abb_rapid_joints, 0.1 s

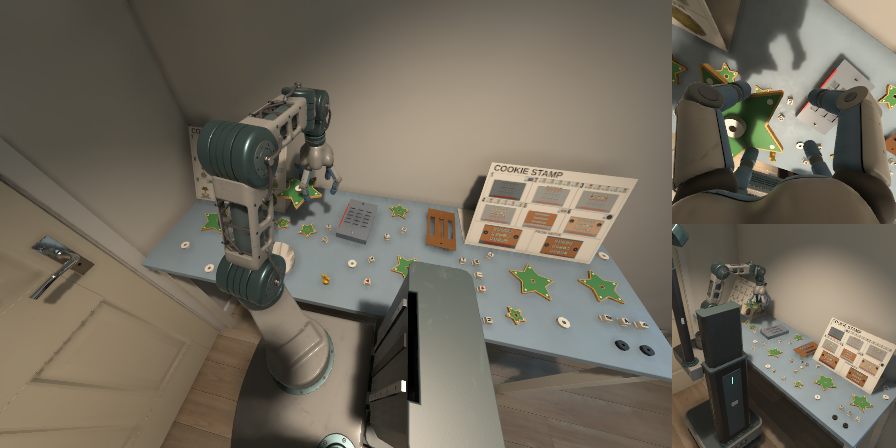R joints 40 57 12 91 1 76 100, 138 -483 204, 0 -1 -100, -95 31 0, 104, tips 0 -68 157, 55 0 158, 0 55 158, -70 0 157. Torso joints 575. Base. Head -78 50. Camera -44 87 703, 13 -63 -77, -98 -21 0
MoveAbsJ [39.8,57.4,12.4,90.8,0.9,76.5,100.1], vmax, fine, tool0;
g_MoveTo 104.2;
Set_thumb [0.0,-68.0,157.3];
Set_index [55.0,0.0,158.1];
Set_middle [0.0,55.1,158.1];
Set_ring [-70.1,0.0,157.4];
Set_torso [575.5];
Set_base [0.0,0.0,0.0];
Set_head [-77.9,50.0];

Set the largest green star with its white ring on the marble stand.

MoveAbsJ [39.7,57.1,5.0,92.2,0.7,82.9,84.4], vmax, fine, tool0;
g_MoveTo 89.3;
Set_thumb [0.0,-58.9,157.3];
Set_index [54.6,0.0,158.1];
Set_middle [0.0,54.7,158.1];
Set_ring [-53.1,-2.0,157.4];
